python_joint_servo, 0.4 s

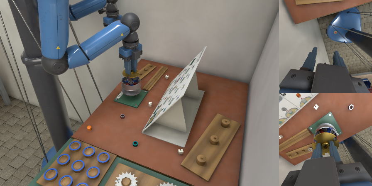R joints -18 -19 132 2 -113 76, 295 -139 159, 0 4 -100, -84 -54 -2, 25. L joints -12 -28 141 0 -113 -48, 251 180 175, 1 0 -100, -86 -50 -1, 49. Torso joints 840. Base. Camera 170 -992 704, 15 77 -62, 98 -18 1
right.servo_j([-0.313, -0.327, 2.310, 0.035, -1.968, 1.331])
right.gripper.move(0.025)
left.servo_j([-0.209, -0.481, 2.463, -0.001, -1.967, -0.836])
left.gripper.move(0.049)
torso.move(0.840)
base.move(0.000, 0.000, 0.000)

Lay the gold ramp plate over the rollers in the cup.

right.servo_j([-0.313, -0.342, 2.217, 0.035, -1.874, 1.328])
right.gripper.move(0.000)
